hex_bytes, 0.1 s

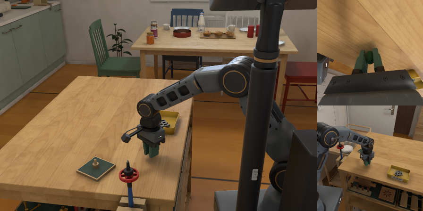R -42 686 1003, -1 100 1, -69 -1 72, 18. Base. Camera 1579, -1 44 90, 100 2 0

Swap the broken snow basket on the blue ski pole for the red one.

86E7C56F7800800800FF4800800800
